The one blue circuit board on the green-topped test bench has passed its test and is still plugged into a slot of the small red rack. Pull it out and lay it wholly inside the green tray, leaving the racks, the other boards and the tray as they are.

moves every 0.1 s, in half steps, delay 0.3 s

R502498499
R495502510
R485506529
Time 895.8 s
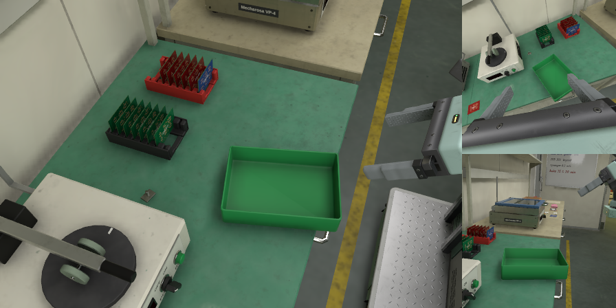C553 R552622345430563534548507587110e631548392

R471510554502498499500
R459516574501496497500
R448522593
R442528609501498497500
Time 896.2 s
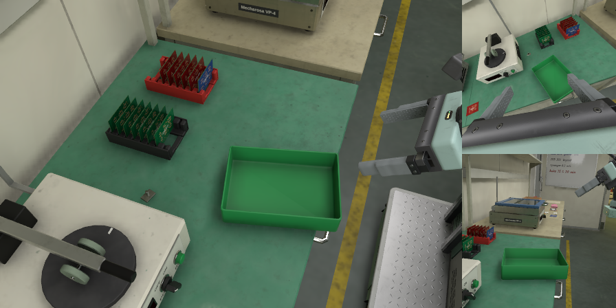C553 R550623349430563534548507587110e631547393

R437532617501496497500
R435536618500496496500
R439540616500496496500
R439542616501496497500
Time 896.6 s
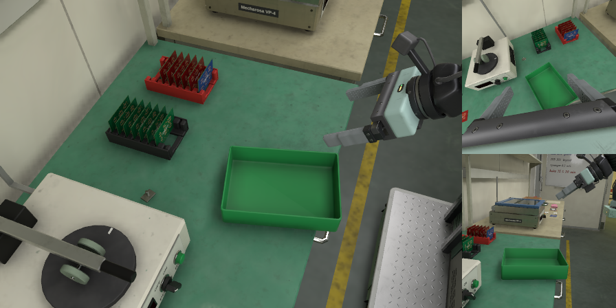C553 R539628368430564533546505588110e628544400

R440544614501496497500
R439546616501496497500
R439548616501496497500
R440550614501496497500
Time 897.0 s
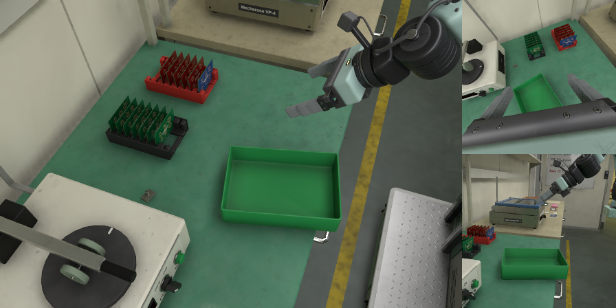C553 R526636391431566531544504590110e623544408

R441554612501496497500
R440554610501496497500
R440558610501498497500
R440560610501498497500
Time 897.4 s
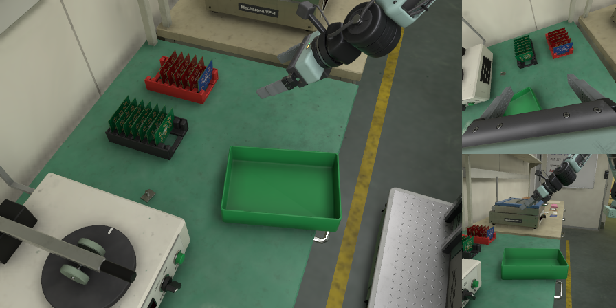C553 R514646414432567529541503591110e615547415

R442564606501496497500
R440566603
R440570598502496499500
R440572588
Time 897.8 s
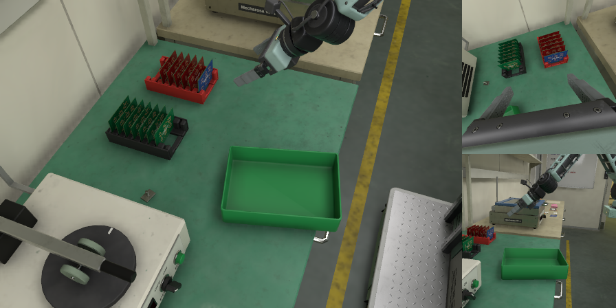C553 R502658435433569528540502592110e603556421

R448566574501498497500
R456556554
R467542533500498500500
R478530521
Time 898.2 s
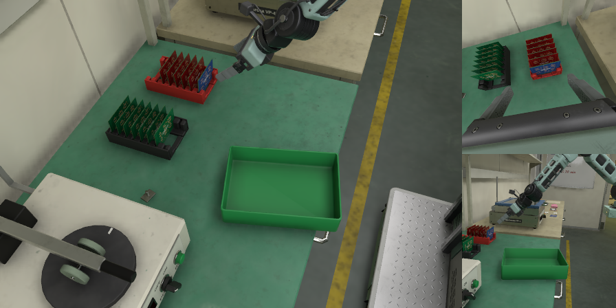C553 R490673455433570527538500593110e590569432

R488516510
hold
hold
hold
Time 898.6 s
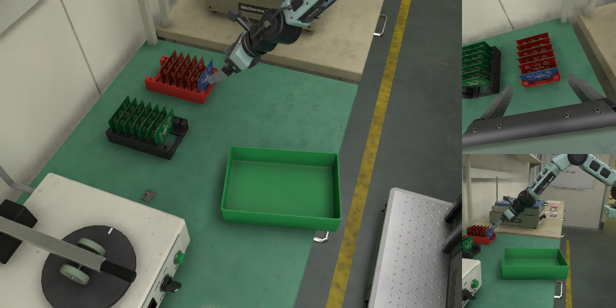C553 R484681462434570526537500593110e584579437

hold
hold
R502496496
hold
R502496496
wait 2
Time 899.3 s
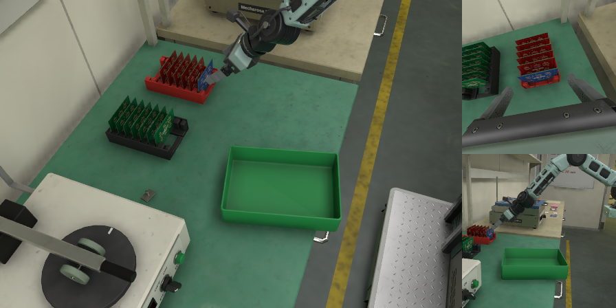C553 R484682462434570526537500593110e583580438

R500498500
R492508503
R483518504
R474530507
R468532509
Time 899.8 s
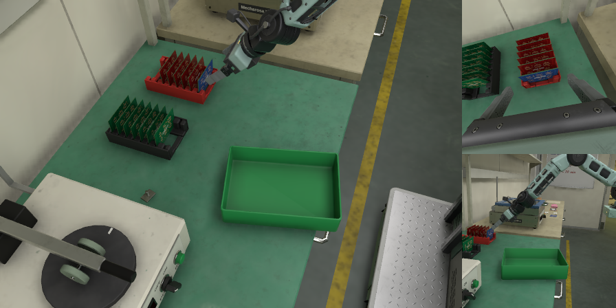C553 R484681462434570526537500593110e583580437

R472532511
R477524508
R484514505
R489508502
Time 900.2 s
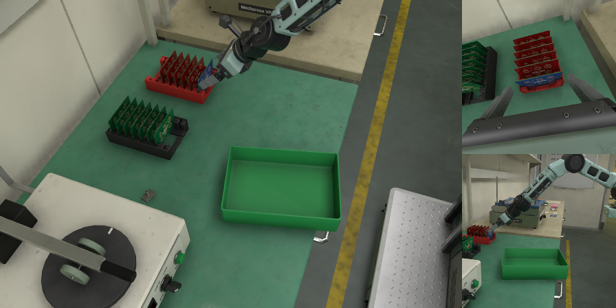C553 R478688463434570526537500593110e580588435

hold
hold
R502498499
R502498499502500499484
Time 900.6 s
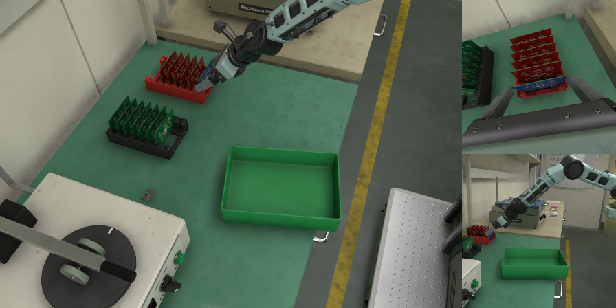C553 R475691465434570526537500593110e578596430

hold
hold
hold
hold
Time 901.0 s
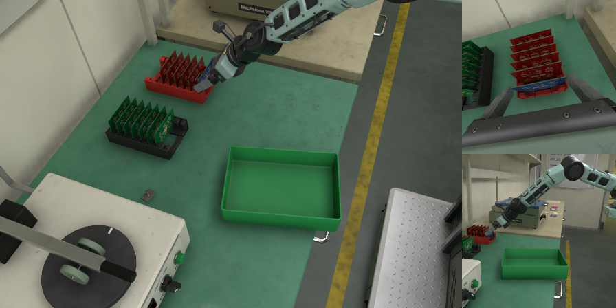C553 R475691465434570527537500593110e577597428

hold
R502498499500500500494
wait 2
R502490499
R502480499
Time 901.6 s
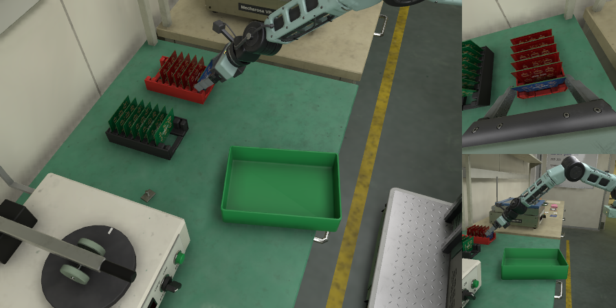C553 R475691465434570527537500593099e577597427

R502462499
R502448499
R502430499
R502420499
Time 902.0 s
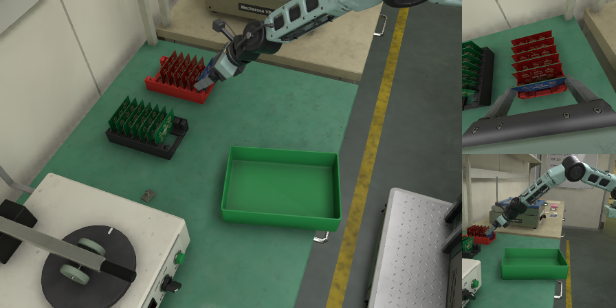C553 R475690465434570527537500593099e578597425

R503424501
R503442501
R502466499
R502484499
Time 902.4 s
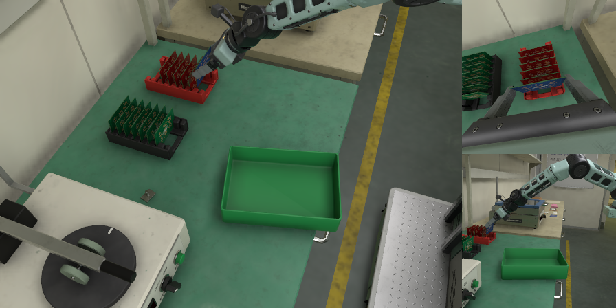C553 R475678465434570527537500593099e580593418

hold
hold
hold
R508494483489502505500
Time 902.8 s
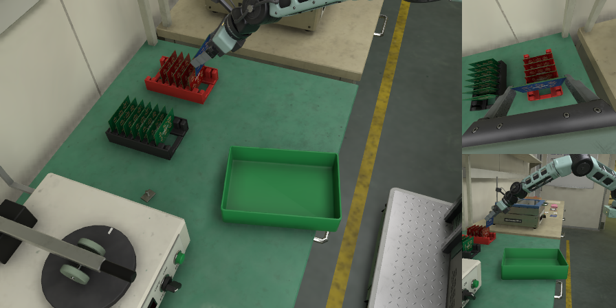C553 R475670465434570527537500593099e582590415

R516490466478504507500
R527486447465506508500
R534486431457508507500
R540484417448510505500
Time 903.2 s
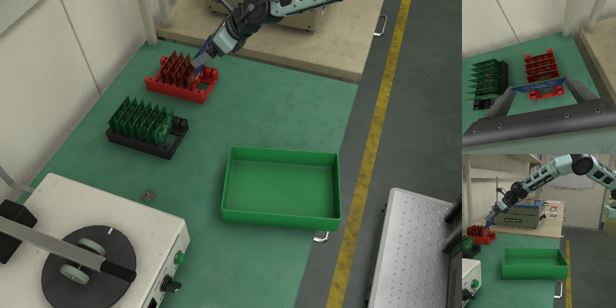C553 R476670463433570524538504592099e582588416

R543486408446510501500
R546488406444512498500
R546488406444512494500
R548490408445512488500
